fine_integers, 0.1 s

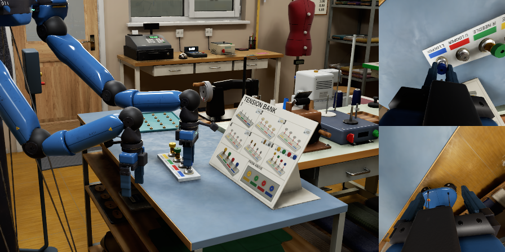R 556 -140 47, 0 0 -100, 0 -100 0, 94. L 675 88 62, 0 0 -100, -4 100 0, 24. Base. Camera 1086 -1371 652, -26 92 -29, 96 27 1
55587,-13973,4693,-31414,1,12,9400,67513,8843,6183,601,-31362,23,2437,0,0,0

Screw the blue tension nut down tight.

55568,-13927,4713,-31420,8,3,9400,67543,8836,6241,16,-31362,-1,3937,-2,4,1
